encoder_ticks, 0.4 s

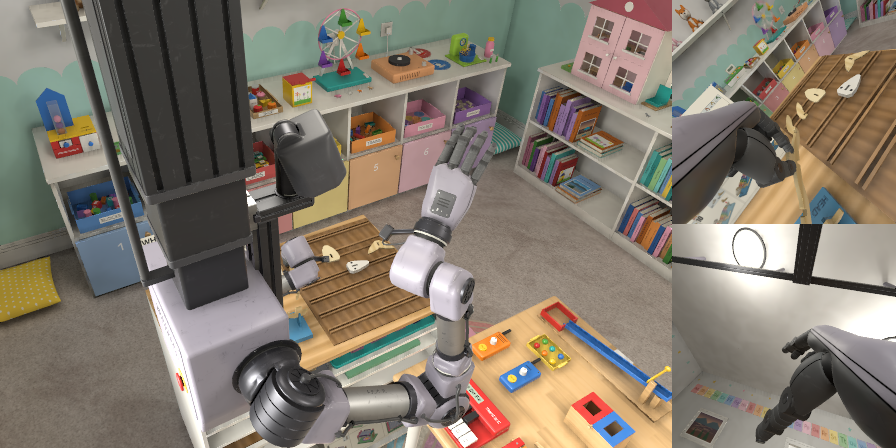R joints 57 6 132 -152 57 -170, 461 -76 855, 87 49 4, -3 -3 100, 96, tips 15 -12 123, 26 105 124, 5 106 125, -16 106 122, -40 102 103. L joints -7 14 115 -22 -94 66, 381 426 170, 0 2 -100, -39 -92 -2, 2, tips 15 -33 124, 21 -56 126, 5 -45 63, -12 -43 55, -28 -39 51. Torso joints 579. Base. Camera -152 -683 1388, 39 66 -64, 87 -50 2
2700,2114,3548,321,2700,115,96,15,-12,123,26,105,124,5,106,125,-16,106,122,-40,102,103,1968,2204,3354,1798,980,2801,2,15,-33,124,21,-56,126,5,-45,63,-12,-43,55,-28,-39,51,579,0,0,2048

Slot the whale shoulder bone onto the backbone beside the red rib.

2700,2114,3548,321,2700,116,96,15,-12,123,26,105,124,5,106,125,-16,106,122,-40,102,103,1954,2094,3375,1650,884,2902,0,18,-45,120,20,-44,121,5,-45,63,-12,-44,55,-27,-40,51,579,0,0,2048
